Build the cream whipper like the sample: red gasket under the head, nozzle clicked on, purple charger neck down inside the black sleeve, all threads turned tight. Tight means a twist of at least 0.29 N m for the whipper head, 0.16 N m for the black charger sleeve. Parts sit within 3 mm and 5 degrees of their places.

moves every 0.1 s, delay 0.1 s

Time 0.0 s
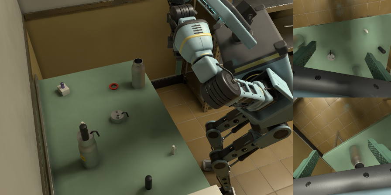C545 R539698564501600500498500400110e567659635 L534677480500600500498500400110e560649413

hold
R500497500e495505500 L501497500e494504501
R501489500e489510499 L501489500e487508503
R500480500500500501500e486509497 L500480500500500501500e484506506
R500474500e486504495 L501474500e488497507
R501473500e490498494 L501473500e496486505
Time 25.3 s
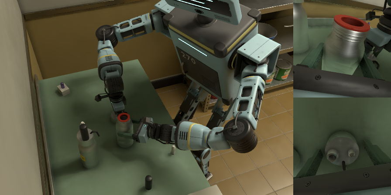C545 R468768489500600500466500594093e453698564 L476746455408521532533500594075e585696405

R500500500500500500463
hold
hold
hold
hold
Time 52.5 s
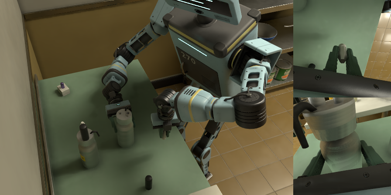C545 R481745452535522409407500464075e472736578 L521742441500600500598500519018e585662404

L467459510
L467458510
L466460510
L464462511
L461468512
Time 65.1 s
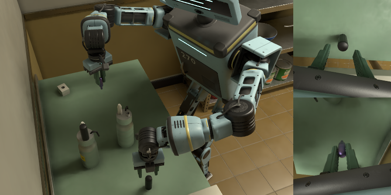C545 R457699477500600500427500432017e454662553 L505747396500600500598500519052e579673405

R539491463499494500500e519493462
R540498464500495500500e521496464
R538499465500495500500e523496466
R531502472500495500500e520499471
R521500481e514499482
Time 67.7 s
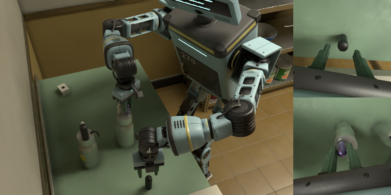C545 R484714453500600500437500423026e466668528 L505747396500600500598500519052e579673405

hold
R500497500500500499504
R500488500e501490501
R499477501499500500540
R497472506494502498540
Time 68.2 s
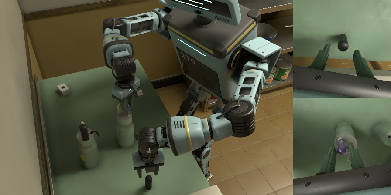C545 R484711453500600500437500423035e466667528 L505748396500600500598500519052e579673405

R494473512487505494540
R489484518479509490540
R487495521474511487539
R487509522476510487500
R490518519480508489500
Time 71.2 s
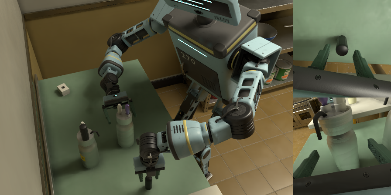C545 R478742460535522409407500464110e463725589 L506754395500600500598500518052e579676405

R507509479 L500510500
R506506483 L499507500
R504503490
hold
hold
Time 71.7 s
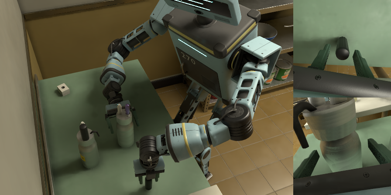C545 R481745452535522409406500465110e465728579 L506758395500600500598500518052e578678405

R500500500500500500460 L500500500500500501466
R500500500500500500460
R500500500500500500462
hold
hold
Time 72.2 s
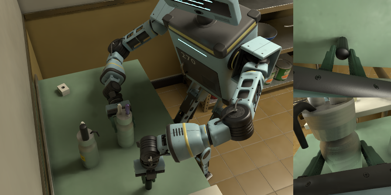C545 R481745452534522409406500465075e465728579 L506758395499600500598501518028e578678405

hold
hold
hold
hold
hold
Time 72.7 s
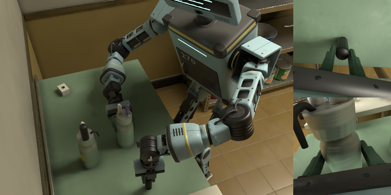C545 R481745452534522409406500465075e465728579 L506758395499600500598500518028e578678405

L500500501
hold
hold
hold
L500489500
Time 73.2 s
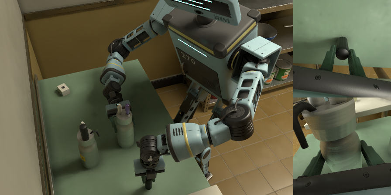C545 R481745452534522409406500465075e465728579 L506758395500600500598500518028e578678405

R500501500 L500477502500499500500
L497464508500496500500
R500502500 L494458516500493499500e499475503
L491455521500491499500e496473505
L490456525500490499500e495476506
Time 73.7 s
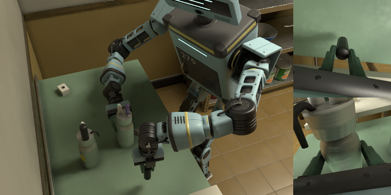C545 R481745452535522409406500465075e465728579 L504742400500600500597501526028e579671405

L490457527500489500500e494476507
L489456527500489500500
L489456527501489500500
L490458526501489499500
L490457526500489500500
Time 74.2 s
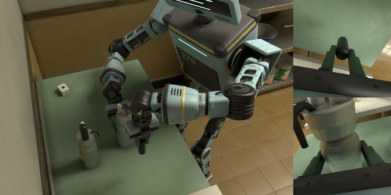C545 R481745452535522409406500465075e465728579 L499718414500600500589500545028e576658409

L490458527500489500500e489476515
L489458528500489500500e487475518
L488460530500489500500e486476520
L486466534500489500500
L484472539500488500500
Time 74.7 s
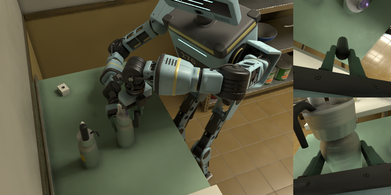C545 R481745452535522409406500465075e465729579 L493696430500600500578501563028e569646418

L483483542500488500500
L483490543500489500500
L486496535501491500500
L490499524501494500500e488495516
L495500512e495496509
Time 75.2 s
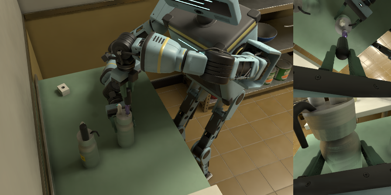C545 R481745452535522409406500465075e465729579 L484689451500600500564500577028e559640430

hold
L500500499500500500500
hold
hold
hold
L500506499
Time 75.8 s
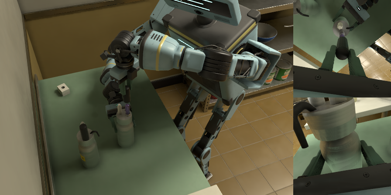C545 R481745452535522409406500465075e465729579 L484689453500600500563500578028e558639432

L500512499
L500514499
L500514500
L500515500
L500517500
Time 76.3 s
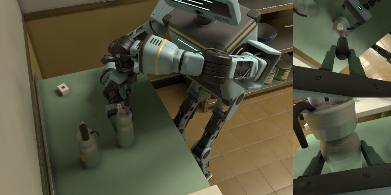C545 R481745452534522409406500465075e465729579 L484694452500600500563500577028e557642431

L500521500
L500523500
L500520500
L499515499
L499511499
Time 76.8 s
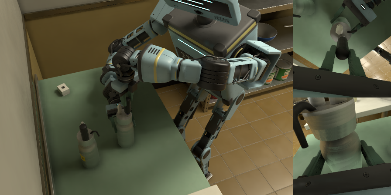C545 R481745452534522409406500465075e465729579 L484705452500600500563500577028e557646428

L500509500
L500505500
L500502500
hold
hold
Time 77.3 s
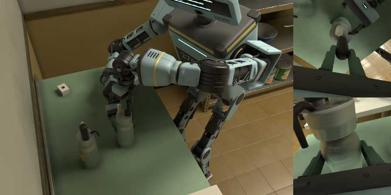C545 R481745452534522409406500465075e465729579 L484709452500600500563500577028e556648428

L499501500500503500500
L499502500500509500500e500499501
L499502500500526500500
L498502500500544500500
L498502500500553500500e499510496
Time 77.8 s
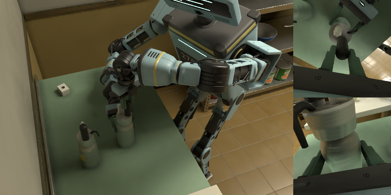C545 R481745452534522409406500465075e465729579 L484709452500600500576500565028e556649427

L499502500500555501500
L499502501500555501500e499507497
L499502501500555500500
L499502501500555500500
L499502501501555501500e499508497
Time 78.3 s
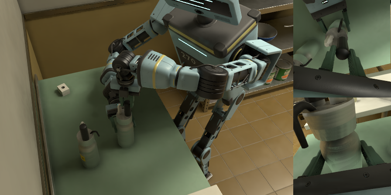C545 R481745452534522409406500465075e466729579 L483709452500600499592500461028e555654426

L500502501501555501500
L500502502500555501500
L500502501500555500500e499508498
L500502501501556500500
L501502501501555500500e500506498
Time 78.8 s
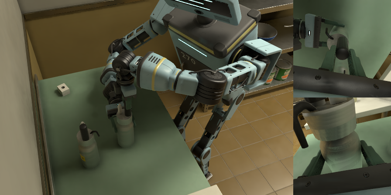C545 R481745452534522409406500465075e465729579 L483709453500600499526500403028e555657425

L501502501501555500500
L501502500501555500500
L501502500501554500500e500505498
L501502500501554500500
L501502500500555500500
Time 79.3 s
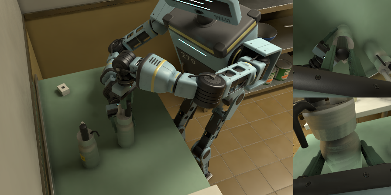C545 R481745452534522409406500465075e465728579 L483709453500600500432500427028e555660424

L501502499500555500500e501505498
L501502498501555500500
L501502498500554500500
L501502499500554500500e499506499
L500502498500554500500
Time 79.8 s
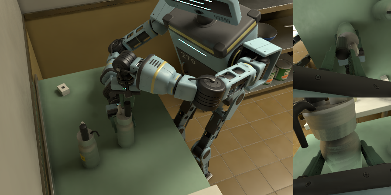C545 R481745451534522409406500465075e465728579 L484709453500600500402500519028e554663423

L500502498500554500500e500503499
L500502498500554500500
L499502498500554501500
L499502498500554501500e500503499
L499502498500551500500
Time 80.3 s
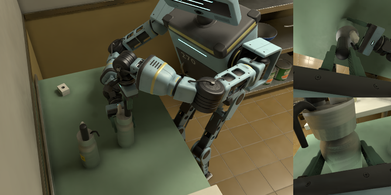C545 R481745452534522409406500465075e465729579 L484709453500600500464500593028e554665423

L499502499500533500500
hold
hold
hold
L499500499500498500510
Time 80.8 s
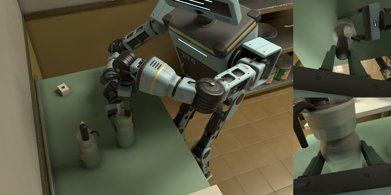C545 R481745452534522409406500465075e465729579 L484709452500600499513500599028e554666423

L499500499500492500509
L499499499501472500500
L500499500501452500500e501494500
L500500500500443500500
L500499500500441500500
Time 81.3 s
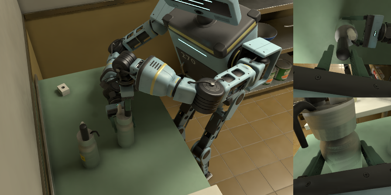C545 R481745452534522409406500465075e465729579 L484709452500600500474500597037e554665423

L500500500500441499500e500496501
L500500500500441499500
L499500500500441500500
L500500500500441500500e501495500
L500500500500441499500
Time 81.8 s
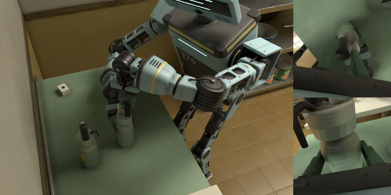C545 R481745452535522409406500465075e466729579 L484709452500600500402500521037e554663423

L500500500500441499500e502492501
L500500500500441500500
L500499500500441500500
L500500500500441500500e500496501
L499500500500441499500
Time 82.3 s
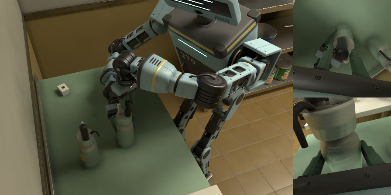C545 R481745452534522409406500465075e465729579 L484709452500600500436500423037e555660424

L500500500501441499500e501491502
L500500500500441500500
L500500500500441500500
L500500500500441500500e500493502
L500500500500440500500
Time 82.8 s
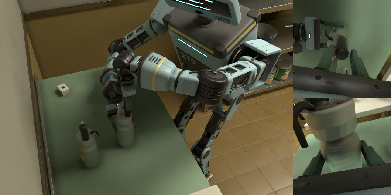C545 R481745452535522409406500465075e465729579 L484709453500600500539500408037e555657425

L500500500500441500500e501491502
L500501500501442499500
L499499500500446500481
L500501500500468500500
L500500500500496500500e501497501
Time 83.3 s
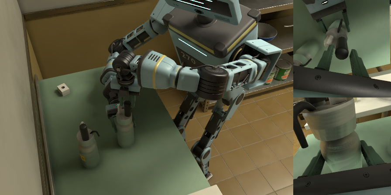C545 R481745452535522409406500465075e466729579 L484709452500600500600500491033e556653426

L500500500500527500500e500500500
L500500500500548500500
L500500500500558500500
L500500500501560500500e500508497
L500500500501560500500
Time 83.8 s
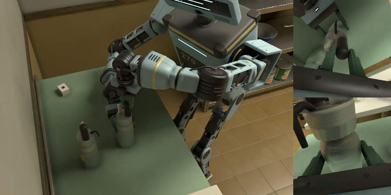C545 R481745452535522409406500465075e465729579 L484709453500600500583500444028e555655425

L500500500500559500500
L500500500500559500500e500507498
L500500500501560500500
L501500500501560500500e500506498
L501500500500560501500
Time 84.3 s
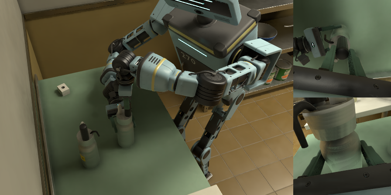C545 R481745452535522409406500465075e465729579 L484709453500600500487500401028e555659424

L500500500501559500500e501506498
L500500499501560500500
L500500500500560500500e500505499
L500500500500560500500
L500500500500560500500e499503500
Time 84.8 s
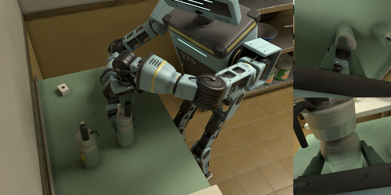C545 R481745452535522409406500465075e465729579 L484709453500600500405500468028e555662424

L500500499500560500500
L500500499500559500500
L500500499500560501500e500503499
L500500499500560501500
L500500500500560500500
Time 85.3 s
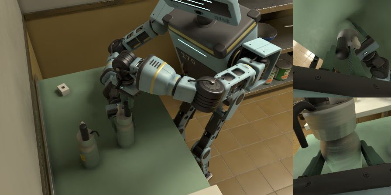C545 R481745452534522409406500465075e465729579 L484709453500600500429500571028e554664423

L500500500500560500500e499503500
L500500500500556501500
L500499499501536500500
L500499499501513500500
L500499500
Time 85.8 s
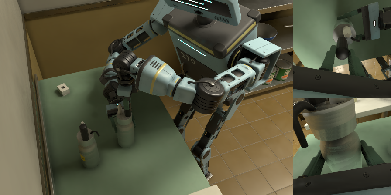C545 R481745452534522409406500465075e465729579 L484709452500600500518500598028e554666423

hold
hold
hold
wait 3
L500498500500498500510
L500498500500492500509
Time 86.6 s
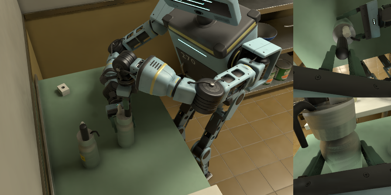C545 R481745452535522409406500465075e465729579 L484709452500600500520500598028e554666423

L500498500501472500500e501495500
L500500500501452500500
L500500500500442499500
L500501500500440499500e500496501
L500501500500440500500
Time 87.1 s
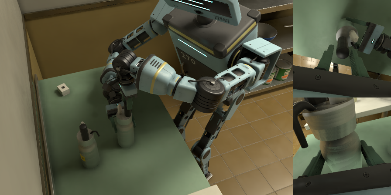C545 R481745452535522409406500465075e465729579 L484708453500600500450500586037e554665423

L500500499500440500500
L500500500500440499500e501494501
L500500500500441499500
L499499500500440500500
L499500500500440500500e502496500
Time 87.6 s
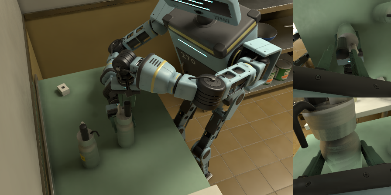C545 R481745452535522409406500465075e465729579 L484708453500600500400500494037e554662424

L500500500500440500500
L500500500500440499500e502493501
L500500499500440499500
L500500500500440500500e501493501
L500500500500440500500
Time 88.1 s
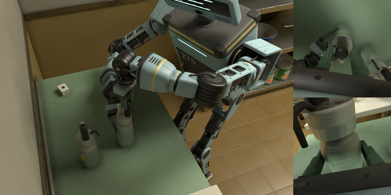C545 R481745452535522409406500465075e465729579 L484708453500600500462500407037e555659424

L500499500500440500500e503491501
L500500500501441500500
L499500500500440500500
L500501499500440499500e501492502
L500500500500440500500
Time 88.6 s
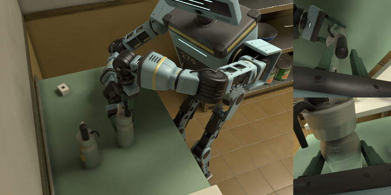C545 R481745452535522409406500465075e465729579 L484708453500600500567500425037e556656425

L500500500500440500500
L500500500500445500481e500493503
L499500500500467500500
L500500500500496500500
L500500500500527500500e500502499
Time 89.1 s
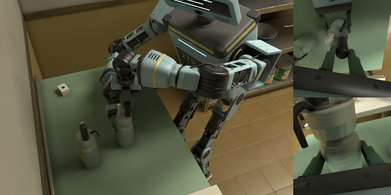C545 R481745452535522409406500465075e465729579 L484708453500600499600500499028e556652426

L500500500501549500500
L500500500501558500500
L500500500500560500500e501507497
L500500500500559501500
L500500499500559501500
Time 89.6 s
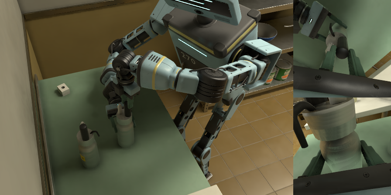C545 R481745452535522409406500465075e465729579 L484708453500600500560500420028e555655425

L500500499500560500500e499508498
L500500500500560500500
L500500500500560500500e500504499
L500499500500560500500
L500499500501560500500
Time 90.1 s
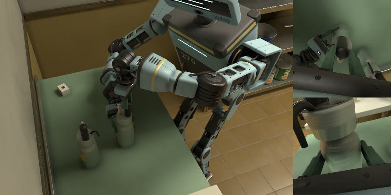C545 R481745452535522409406500465075e465729579 L484708453500600500455500411028e555659424

L500499499501560500500e499506499
L500499499500560500500
L501499500500559501500e499504499
L500499500500559501500
L500499500500560500500e500502500
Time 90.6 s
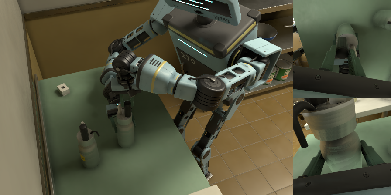C545 R481745452535522409406500465075e465728579 L484708453500600500400500501028e554662424

L500499500500560500500
L500499500500560500500
L500499499500560500500e501503499
L500499499500560500500
L500499500500560501500e500502499
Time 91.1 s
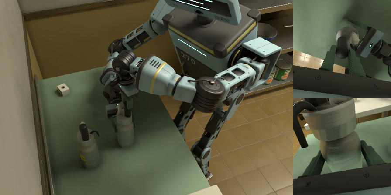C545 R481745452535522409406500465075e465729579 L484709452500600500457500590028e554665424

L500499500500556500500
L500499500500536500500
hold
hold
hold
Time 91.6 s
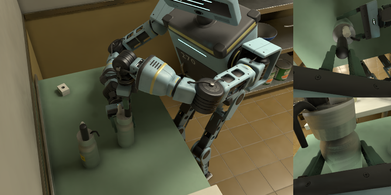C545 R481745452535522409406500465075e465729579 L484709453500600499520501598028e554666423

L500499500501498500510
L500498500501493500500
L500499500500475500500e501496500
L500500500500457499500
L500501500500448499500
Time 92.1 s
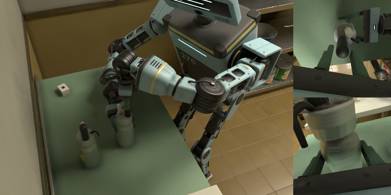C545 R481745452535522409406500465075e465729579 L484708453500600500494500600038e554665423

L500501500500447500500e501496500
L500500500500446500500
L500499499500446500500
L500501499500446499500e500495501
L500501500500447499500
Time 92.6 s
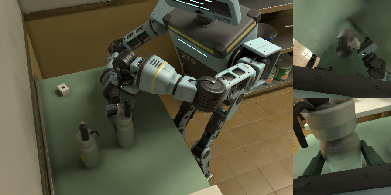C545 R481745452535522409406500465075e465729579 L484708452500600500413500549038e554664423

L500500500500447500500
L500500500500446500500e502495500
L500500500500446500500
L499499500500446500500
L500500500501447499500e500495501
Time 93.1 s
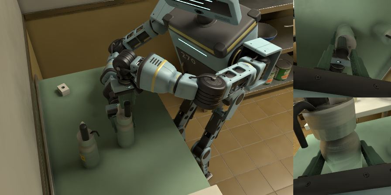C545 R481745452535522409406500465075e466729579 L484708453500600500411500454038e555661424

L500500500501446499500
L500500500500446500500
L499499500500446500500e501491502
L500500499500447500500
L500500500500451500476
